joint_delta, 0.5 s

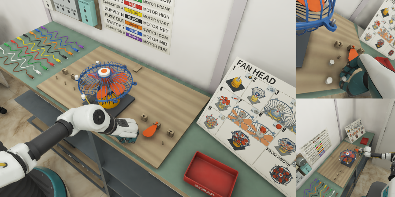R joints -16 54 94 23 -49 52, 379 -562 27, 0 0 -100, 82 -57 0, 6, tips 15 33 124, 24 53 125, 6 53 125, -10 43 56, -22 42 51. Torso joints 450. Base. Camera 18 -861 731, 60 35 -72, 52 -85 1

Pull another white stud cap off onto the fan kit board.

R500500500500500500525t500490500i500515500m500515500r500500504l500500503 B500500500
